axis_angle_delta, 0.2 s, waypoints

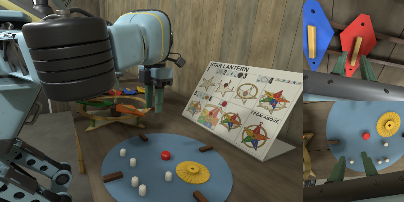R 427 -335 155, 0 -1 -100, 21 -98 1, 38. L 454 396 47, -1 0 -100, -100 -8 1, 31. Base. Camera 214 -819 338, 37 88 -30, 92 -38 3

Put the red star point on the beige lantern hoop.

right position: 0.0 0.0 0.0
left position: -0.1 -0.1 -1.5; rotation: 0.04 -0.83 -0.56 0.1; gripper: 0.0
base: 0.0 0.0 0.0
